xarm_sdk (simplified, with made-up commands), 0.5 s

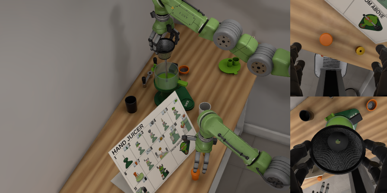R 662 -385 379, 0 0 -100, -71 -71 0, 89, tips 19 -55 147, 18 50 146, -18 50 147, -18 -54 147. L 456 28 145, 13 -9 -99, 8 -99 10, 126, tips 18 74 147, 18 -74 147, -18 -74 147, -18 74 147. Base. Camera 393 993 1572, 18 -65 -74, -98 -19 -8
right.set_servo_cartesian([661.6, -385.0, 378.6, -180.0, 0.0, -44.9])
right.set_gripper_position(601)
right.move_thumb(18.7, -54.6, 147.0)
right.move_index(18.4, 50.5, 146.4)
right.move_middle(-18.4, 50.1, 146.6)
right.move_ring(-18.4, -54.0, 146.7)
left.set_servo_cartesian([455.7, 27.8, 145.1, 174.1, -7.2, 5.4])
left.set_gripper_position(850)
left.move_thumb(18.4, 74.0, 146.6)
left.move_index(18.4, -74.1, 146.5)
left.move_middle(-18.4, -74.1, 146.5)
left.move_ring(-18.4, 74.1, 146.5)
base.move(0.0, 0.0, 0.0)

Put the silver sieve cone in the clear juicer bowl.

right.set_servo_cartesian([658.6, -386.0, 370.1, -180.0, -0.1, -44.9])
right.set_gripper_position(499)
right.move_thumb(18.6, -42.5, 147.5)
right.move_index(18.4, 31.6, 146.1)
right.move_middle(-18.4, 32.6, 146.4)
right.move_ring(-18.4, -34.8, 147.3)
left.set_servo_cartesian([455.7, 27.6, 145.2, 174.1, -7.2, 5.5])
